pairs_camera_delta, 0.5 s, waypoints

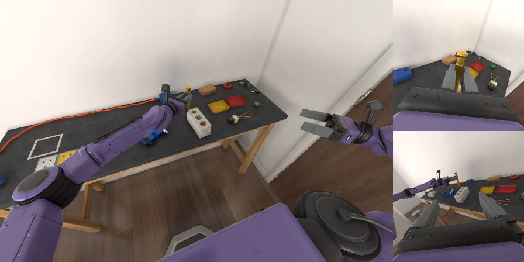R 379 -40 487, -87 -33 37, 49 -51 71, 94. L -42 -162 658, 48 -56 67, 87 37 -32, 19. Camera 575, 0 -65 -76

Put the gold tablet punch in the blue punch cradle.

R: position x=+0 y=+0 z=+0 | L: position x=-70 y=+33 z=+10 rotation rx=-24.1 ry=-21.3 rz=-14.1 grip=-19
